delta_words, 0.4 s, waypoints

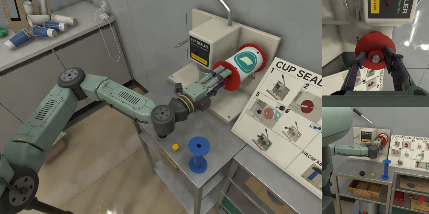R 145 432 470, 79 0 61, 0 -100 0, 52. Base. Camera 1446, -10 75 65, 99 13 0

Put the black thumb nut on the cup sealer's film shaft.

R left 50 down 15 near 26 tipnear 8 ccw 3 tipleft 4 B500500500
